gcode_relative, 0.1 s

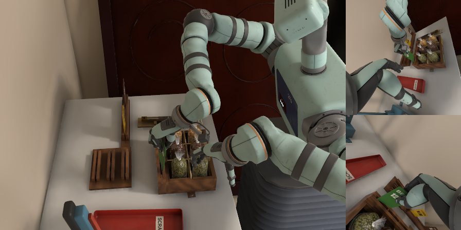R 511 98 169, 6 -16 -99, 100 2 5, 0, tips 13 30 104, 18 40 105, 4 43 104. L 396 268 250, 1 0 -100, -71 71 -1, 81, tips 13 10 103, 18 -89 104, 3 -89 106. Base. Camera 545 837 923, -7 -76 -65, -100 9 0

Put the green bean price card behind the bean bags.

T1 G91 G1 X3.4 Y-0.1 Z-1.1 A0.0 B0.6 C-5.0 S0.0
